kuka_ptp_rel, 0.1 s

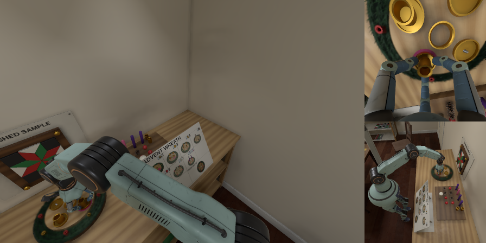R joints -24 59 65 0 50 70, 589 274 70, 3 5 -100, 70 -72 -1, 35, tips 0 -25 147, 22 13 147, -22 12 147. Torso joints 315. Base. Camera 30 148 782, 56 -57 -60, -71 -70 0

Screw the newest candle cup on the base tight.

PTP_REL {A1 0.02, A2 0.01, A3 0.06, A4 0.03, A5 -0.12, A6 -11.92}
GRIP(34.4)
